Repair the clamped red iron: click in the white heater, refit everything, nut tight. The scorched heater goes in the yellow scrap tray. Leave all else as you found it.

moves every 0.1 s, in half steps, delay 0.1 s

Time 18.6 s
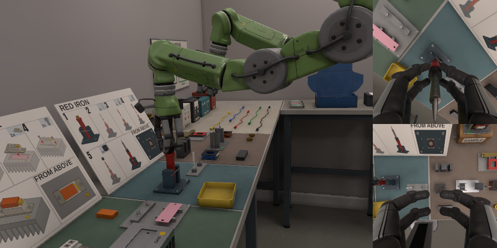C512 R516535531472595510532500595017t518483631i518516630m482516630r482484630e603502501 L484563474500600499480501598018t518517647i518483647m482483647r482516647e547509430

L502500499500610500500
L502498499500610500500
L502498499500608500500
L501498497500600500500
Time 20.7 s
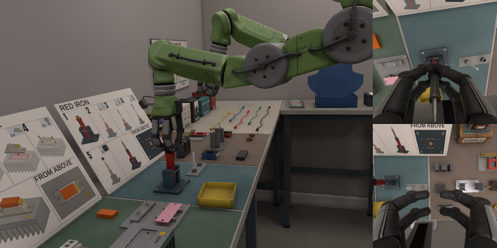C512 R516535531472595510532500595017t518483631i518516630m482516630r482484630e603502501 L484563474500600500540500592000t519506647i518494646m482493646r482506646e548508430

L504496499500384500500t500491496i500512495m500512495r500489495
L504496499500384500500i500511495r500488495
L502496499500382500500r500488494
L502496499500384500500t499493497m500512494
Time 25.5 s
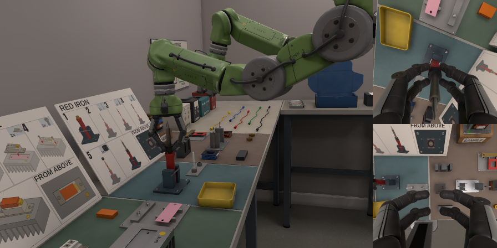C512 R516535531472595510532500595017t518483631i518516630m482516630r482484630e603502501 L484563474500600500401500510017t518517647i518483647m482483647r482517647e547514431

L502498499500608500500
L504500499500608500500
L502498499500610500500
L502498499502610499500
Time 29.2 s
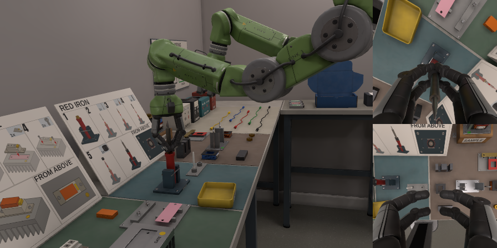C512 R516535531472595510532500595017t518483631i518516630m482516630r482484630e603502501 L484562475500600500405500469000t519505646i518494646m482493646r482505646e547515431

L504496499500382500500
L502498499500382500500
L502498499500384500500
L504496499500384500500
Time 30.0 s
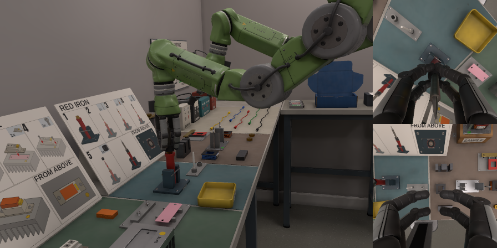C512 R516535531472595510532500595017t518483631i518516630m482516630r482484630e603502501 L484562474500600500539499408000t519505646i518494646m482493646r482505646e546519431

L502496499500382500500
L502498499500384500500
L502498499500392500500
L502496499500430500500
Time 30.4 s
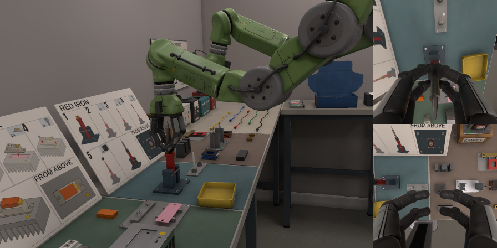C512 R516535531472595510532500595017t518483631i518516630m482516630r482484630e603502501 L484562474500600500594500467000t519505646i518494646m482493646r482505646e545520432

L502496499500470500500
Lt499492496i500510495m500510495r500491495
Lt499491496i500511495m500512495r500489495
L502498499501502502500
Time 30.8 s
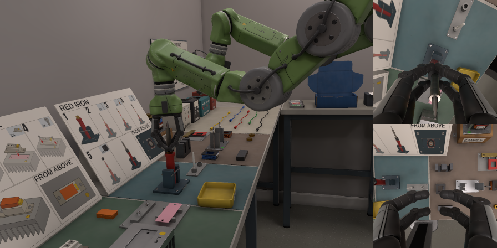C512 R516535531472595510532500595017t518483631i518516630m482516630r482484630e603502501 L484562474500600500600500499000t519505646i518494646m482493646r482505646e545520432

L502498499501506502500t499496497i500506496m500507496r500494496
L502498499500510500500t499504499i500497499m500498499r500504499
L502498499500524500500t499511500i500491501m500491501r500510501
L502496499500544500500t500511501i500490501m500490501r500511501
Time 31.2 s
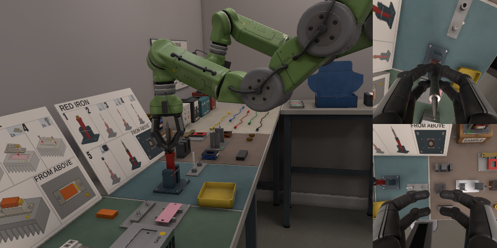C512 R516535531472595510532500595017t518483631i518516630m482516630r482484630e603502501 L484562474500600500600500495000t519506646i518493645m482493646r482506645e545520432

L504496499500572500500t500510501i500490502m500490501r500510502
L504498499500594500500t500503500i500496500m500496500
L503500497500606500500i500499500r500501500
L501500497500608500500t500499500m500501500
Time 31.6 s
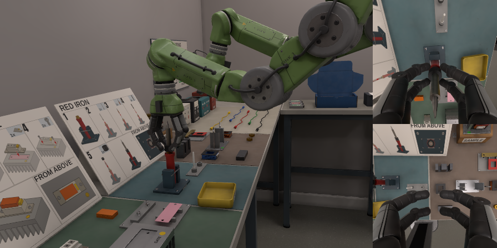C512 R516535531472595510532500595017t518483631i518516630m482516630r482484630e603502501 L484562475500600500587500450019t519518647i518483647m482483647r482517647e546520432

L501498497500608500500
L501500497500608500500
L502500499500610500500
L502498499500610500500
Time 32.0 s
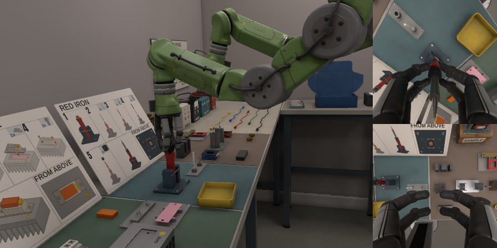C512 R516535531472595510532500595017t518483631i518516630m482516630r482484630e603502501 L484562474500600500527500404017t519517647i518483646m482483647r482517647e546519431

L504498499500610500500
L501498497500608500500
L501498497500608500500
L502498499500608500500
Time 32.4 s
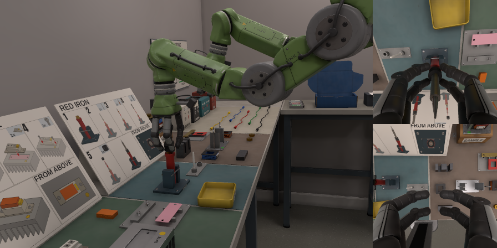C512 R516535531472595510532500595017t518483631i518516630m482516630r482484630e603502501 L484562475500600500452500413017t519517647i518483646m482483647r482517647e546517431

L502498499500610500500
L502498499500610500500
L503500497500608500500
L504498499500608500500
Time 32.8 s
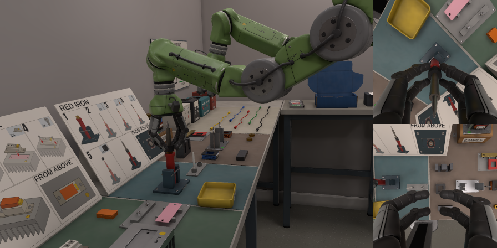C512 R516535531472595510532500595017t518483631i518516630m482516630r482484630e603502501 L484562475500600500404500472017t519517647i518483646m482483647r482517647e546515431

L502498499501610502500
L502498499501610502500
L501498497500608500500
L501498497500608500500
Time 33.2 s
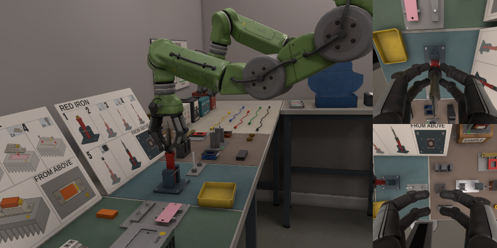C512 R516535531472595510532500595017t518483631i518516630m482516630r482484630e603502501 L484562475500600500412500548017t519517647i518483646m482483647r482517647e547513431

L501498497500608500500
L502498499500608500500
L504500499500608500500
L504500499500610500500
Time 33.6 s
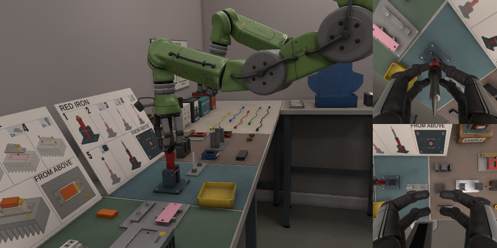C512 R516535531472595510532500595017t518483631i518516630m482516630r482484630e603502501 L484562475500600500470500595017t519517647i518483646m482483647r482517647e547511431

L501498497500610500500
L502498499502608499500
L502498499502608499500
L501498497500602500500
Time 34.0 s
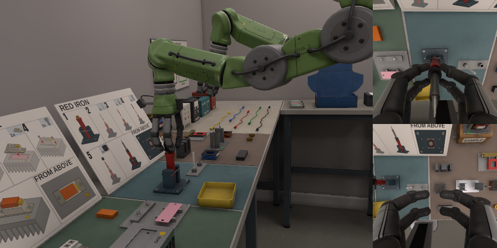C512 R516535531472595510532500595017t518483631i518516630m482516630r482484630e603502501 L485562475500600500546500589017t519517647i518483646m482483647r482517647e547508430

L501498497500566500500
L502500499500526500500
hold
hold
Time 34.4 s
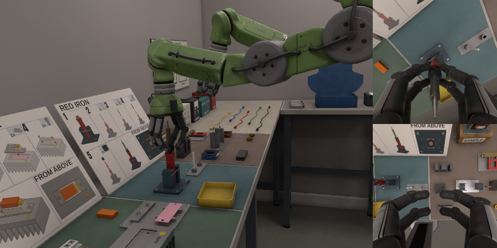C512 R516535531472595510532500595017t518483631i518516630m482516630r482484630e603502501 L484562475500600500582500557017t519517647i518483646m482483647r482517647e547506430

Lt500497500i500502500m500503500r500497500
L501498497500498500500t500495500i500504500m500505500r500495500
Lt500495500i500504500m500505500
L501498497500496500500t500495500i500505500m500505500r500495500
L502498499501496502500t500495500i500505500m500505500r500495500
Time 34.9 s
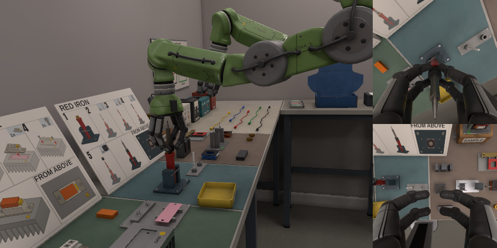C512 R516535531472595510532500595017t518483631i518516630m482516630r482484630e603502501 L484562475500600500582500558009t519512647i518487646m482488647r482513647e547506430

L502498499501492502500t500495500i500505500m500505500r500495500
L504498499500474500500t500495500i500505500m500501500r500499500
L502498499500450500500t500495500i500505500
L501498497500422500500t500498499i500501499m500502499r500498499
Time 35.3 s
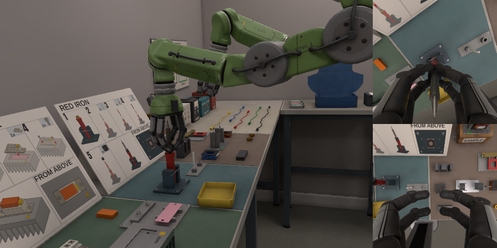C512 R516535531472595510532500595017t518483631i518516630m482516630r482484630e603502501 L485562475500600500573500568001t519507647i518491647m482490647r482510647e547507430

L501500497500400500500t500496497i500505497m500508497r500493497
L503498497500390500500t500493496i500510495m500513495r500488495
L503498497500388500500t500490495i500513494m500516493r500486494
L502498499500386500500
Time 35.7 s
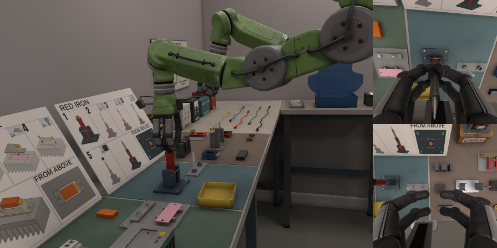C512 R516536531472595510532500595017t518483631i518516630m482516630r482484630e603502501 L484562475500600500522500598000t519506646i518493646m482492647r482508646e547509430

L502498499500386500500t499491496i500511495m500513494
L502496499501386502500
L502498499500386500500
L502498499500386500500
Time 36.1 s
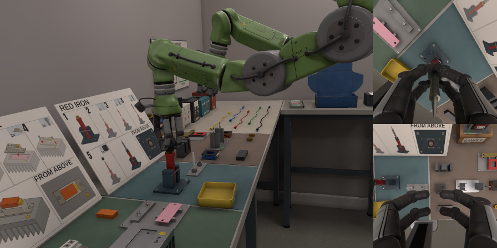C512 R516535531472595510532500595017t518483631i518516630m482516630r482484630e603502501 L484562475500600500444500583000t519506646i518494645m482493646r482506645e547512430

L502496499500386500500
L504496499500386500500
L502496499500386500500
L502496499500386500500
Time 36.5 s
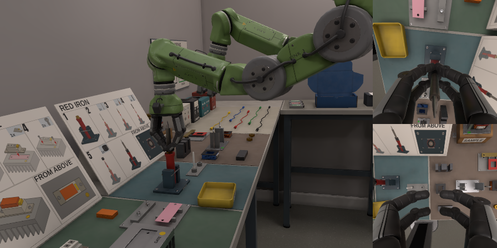C512 R516535531472595510532500595017t518483631i518516630m482516630r482484630e603502501 L484562475500600500401500516000t519506646i518494645m482493646r482506645e547514431

L502498499500386500500
L502498499500388500500
L502496499500386500500
L502498499500386500500
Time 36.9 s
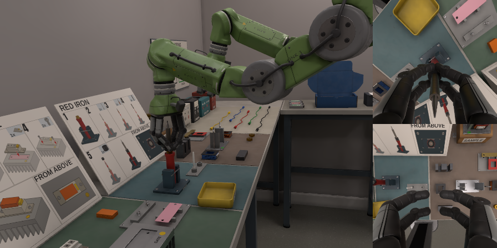C512 R516535531472595510532500595017t518483631i518516630m482516630r482484630e603502501 L484562475500600500420500440000t519506646i518494645m482493646r482506645e546516431

L502498499500386500500
L501500497500388500500
L502498499500388500500
L504498499500386500500
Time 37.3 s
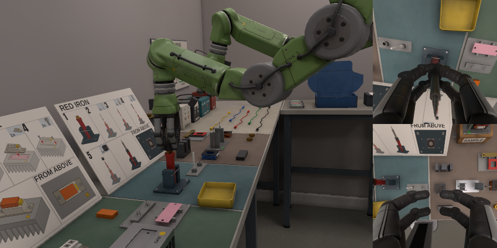C512 R516535531472595510532500595017t518483631i518516630m482516630r482484630e603502501 L484562475500600500489500401000t519506646i518494645m482494646r482506645e546518431

L504498499500386500500
L502498499500386500500
L501498497500386500500
L501496497500386500500
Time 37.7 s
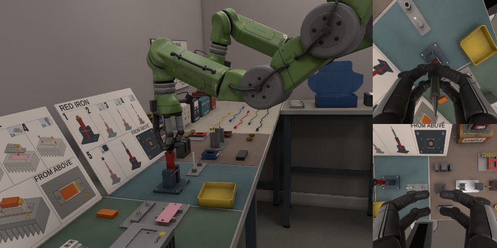C512 R516535531472595510532500595017t518483631i518516630m482516630r482484630e603502501 L484562475500600500564500423000t519506646i518494645m482494646r482506645e545519432

L502496499500394500500
L502498499501432502500
L502498499501474502500
Lt500493497i500509496m500511495r500491496
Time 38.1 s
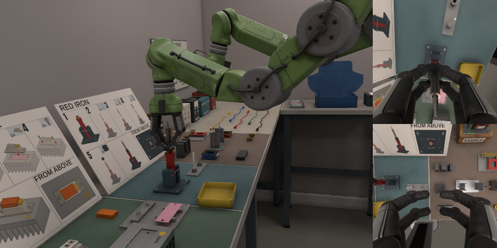C512 R516535531472595510532500595017t518483631i518516630m482516630r482484630e603502501 L484562475500600500598500482000t519506646i518494645m482494646r482506645e545520432

L503498497500500500500t500494497i500507497m500509496r500493497
hold
Lm500508496
Lt499498498i500503498m500504497r500497498
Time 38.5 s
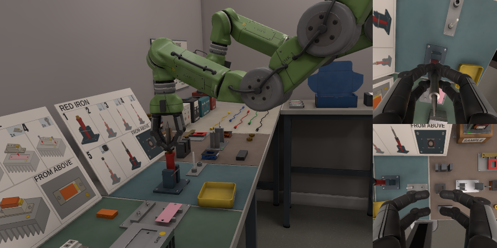C512 R516535531472595510532500595017t518483631i518516630m482516630r482484630e603502501 L485562474500600500599500484000t519506646i518494646m482493646r482506646e545520432

Lt499506500i500495500m500496500r500505500
Lt499511501i500490501m500491501r500510501
Li500489501m500490501r500511501
L502498499t500508500i500490501m500491500r500510501
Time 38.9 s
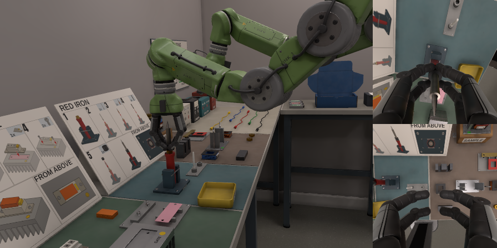C512 R516535531472595510532500595017t518483631i518516630m482516630r482484630e603502501 L484562474500600500599500484009t518513646i518488646m482488646r482512646e545520432

Lt500502500i500496501m500496500r500504501
Li500499500m500499500r500501500
L501498497500504500500i500501500r500499500
L501496497500520500500
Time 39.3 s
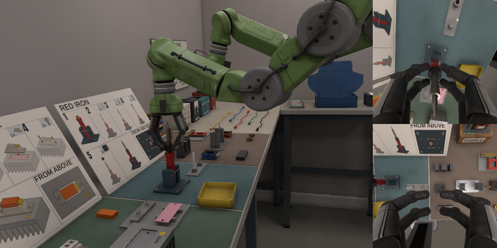C512 R516535531472595510532500595017t518483631i518516630m482516630r482484630e603502501 L484562475500600500599500484019t518517647i518482647m482482646r482518647e545520432

L502494499500538500500
L502492499500562500500
L502490499500582500500
L503488497500594500500
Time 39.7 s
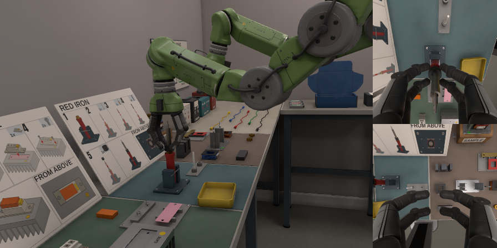C512 R516535531472595510532500595017t518483631i518516630m482516630r482484630e603502501 L484561475500600500591500459018t518517647i518483647m482483646r482517647e545519432

L503488497500598500500
L501488497500600500500
L502490499500600500500
L502488499500602500500
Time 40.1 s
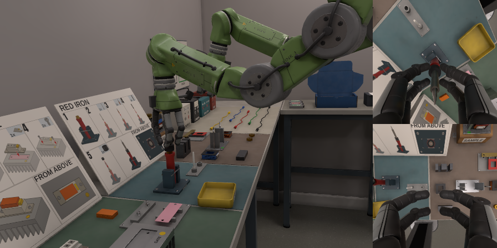C512 R516535531472595510532500595017t518483631i518516630m482516630r482484630e603502501 L484559474500600500544500410018t518517647i518483647m482483646r482517647e545518432

L502488499500602500500
L502488499499600498500
L502488499500600500500
L503488497500600500500
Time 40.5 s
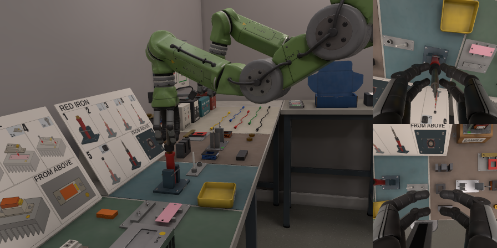C512 R516535531472595510532500595017t518483631i518516630m482516630r482484630e603502501 L484557475500600500474500403018t518517647i518483647m482483646r482517647e545515432

L503488497500600500500
L501488497500600500500
L502488499500602500500
L502488499500602500500
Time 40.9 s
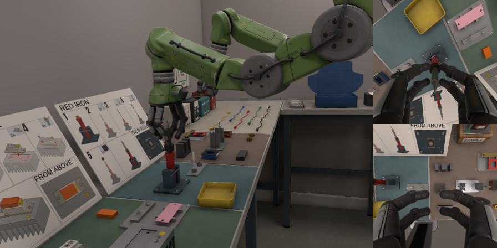C512 R516535531472595510532500595017t518483631i518516630m482516630r482484630e603502501 L484554475500600500417500444018t518517647i518483647m482483646r482517647e545512432

L502488499500602500500
L502488499500600500500
L503488497500600500500
L501488497501600502500
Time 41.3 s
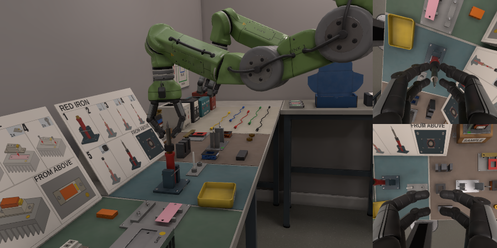C512 R516535531472595510532500595017t518483631i518516630m482516630r482484630e603502501 L484552475500600500401500513018t518517647i518483647m482483646r482517647e545508432

L501488497501600502500
L504490499500600500500
L502488499500602500500
L502488499500602500500
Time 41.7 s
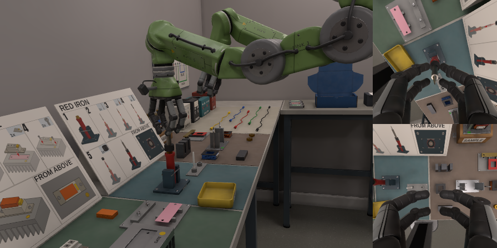C512 R516535531472595510532500595017t518483631i518516630m482516630r482484630e603502501 L484550474500600500434500575018t518517647i518483647m482483646r482517647e546505431

L501488497501600502500
L509490494503598512500
Re498502501 L513492490505594524500e548512470
L521496487510584535500
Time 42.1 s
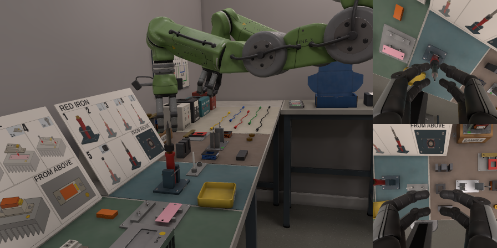C512 R516536531472595510532500595017t518483631i518516630m482516630r482484630e603502501 L485548474497600501500499600018t518517647i518483647m482483646r482517647e548502430

L524498484514572540500
L522500485513554533500
L513498490510536524500
L505500496505518513500
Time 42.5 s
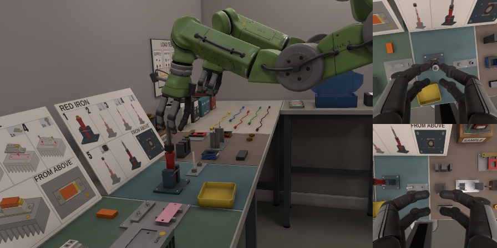C512 R516535530472595510532500595017t518483631i518516630m482516630r482484630e602502501 L488547472474595517553499585018t518517647i518483647m482483646r482517647e565511418

hold
hold
L502500499500500500500
hold
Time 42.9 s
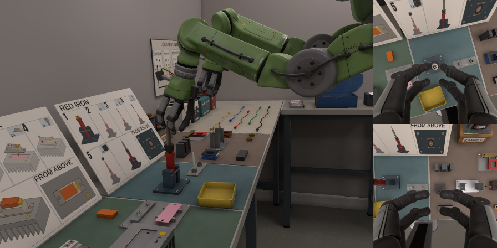C512 R516536531472596510532500595017t518483631i518516630m482516630r482484630e602502501 L488548472472594520558500582018t518517647i518483647m482483646r482517647e566512417

hold
hold
hold
hold
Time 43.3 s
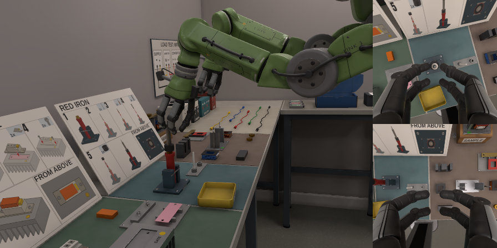C512 R516535531472595510532500595017t518483631i518516630m482516630r482484630e602502501 L489548472472594520558500582018t518517647i518483647m482483646r482517647e566512417

hold
hold
Lt500495500i500505500m500505500r500495500
hold
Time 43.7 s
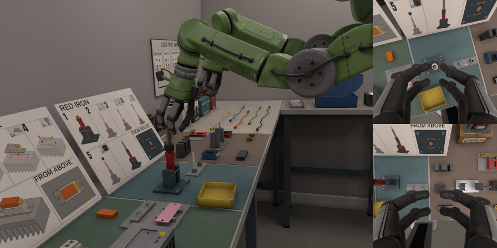C512 R516536531472595510532500595017t518483631i518516630m482516630r482484630e602502501 L488548472472594520558500582018t518517647i518483647m482483646r482517647e566512417

Lt500495500i500505500m500505500r500495500
Lt500495500i500505500m500505500r500495500
Lt500495500i500505500m500505500r500495500
Lt500495500i500505500m500505500r500495500
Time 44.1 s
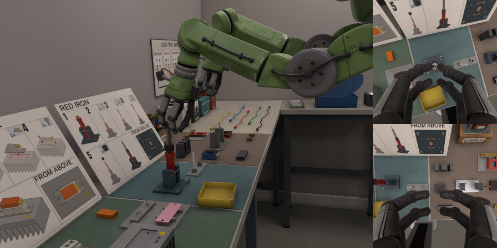C512 R516535531472595510532500595017t518483631i518516630m482516630r482484630e602502501 L489548472472594520558500582007t518511647i518488647m482488647r482512647e566512417

Lt500500499i500500499m500505500r500495500
Lt500498499i500503499m500501500r500499500
Lt500492496i500511495m500508496r500492496
Lt500487495i500518492m500515492r500485492
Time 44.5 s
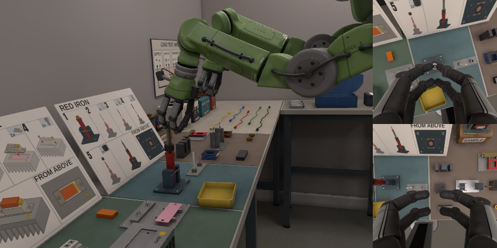C512 R516535531472595510532500595017t518483631i518516630m482516630r482484630e602502501 L489548472472594520558500582005t518510647i518489647m482493647r482507647e566512417

Lt500484493i500523489m500520489r500480489
hold
Lm500518490
Li500522489
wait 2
L502494499
L502490499
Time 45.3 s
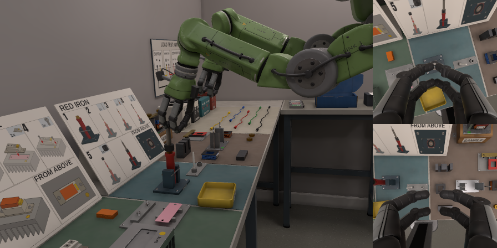C512 R516535531472595510532500595017t518483631i518516630m482516630r482484630e602502501 L488548472472594520558500582001t518507647i518491647m482495645r482505645e566512417

L502488499
L501490497
L501492497
hold
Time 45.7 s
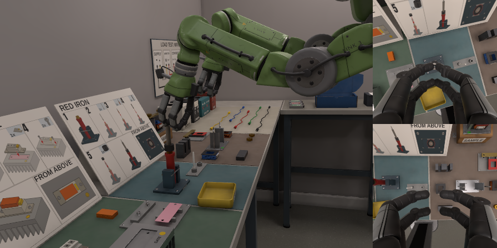C512 R516535531472595510532500595017t518483631i518516630m482516630r482484630e602502501 L488546472472594520558500582001t518507647i518491647m482495645r482505645e566511417

L502496499
hold
hold
hold
L504482499
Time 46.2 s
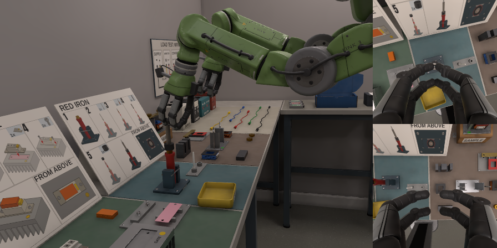C512 R516535531472595510532500595017t518483631i518516630m482516630r482484630e602502501 L488545472472594520558500582001t518507647i518491647m482495645r482505645e566511417

L504468499
L502458499
L502454499
L502446499
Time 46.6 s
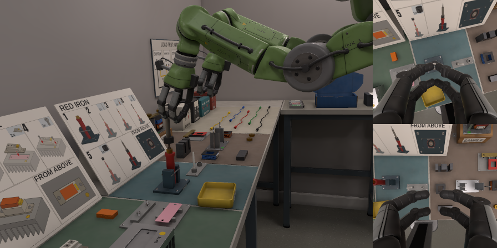C512 R516535531472595510532500595017t518483631i518516630m482516630r482484630e602502501 L489539472472594520558500582001t518507647i518491647m482495645r482505645e565509418

L503442497
L510450492
L518464486
L527480481
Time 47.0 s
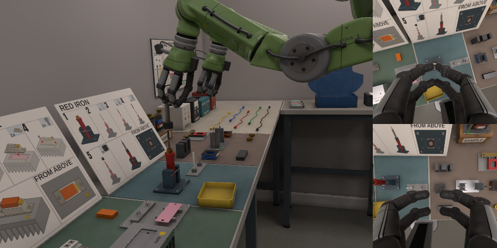C512 R516536531472595510532500595017t518483631i518516630m482516630r482484630e602502501 L490528471472594520558500582001t518507647i518491647m482495645r482505645e564504418

L529492482
L521498487
L509500494
hold
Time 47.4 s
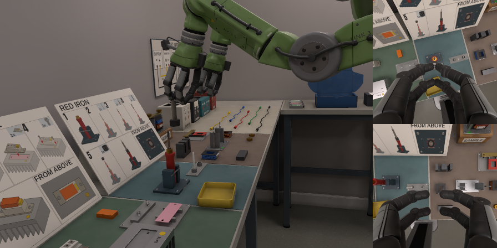C512 R516535531472595510532500595017t518483631i518516630m482516630r482484630e602502501 L494527468472594520558500582001t518507647i518491647m482495645r482505645e568504416

hold
hold
hold
hold
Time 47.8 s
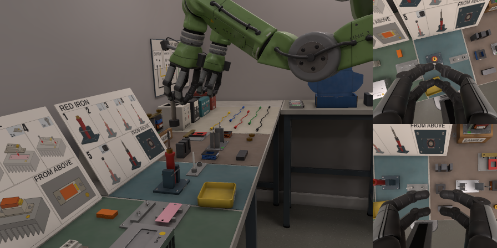C512 R516536531472595510532500595017t518483631i518516630m482516630r482484630e602502501 L494527468472594520558500582001t518507647i518491647m482495645r482505645e567504416

R492502475500494500500e493508499 L491498478500494500500
R478506451500488500500 L476498456500488500500
R465510428499482498500 L462500433500482500500
R456510412499478498500 L455498421500478500500
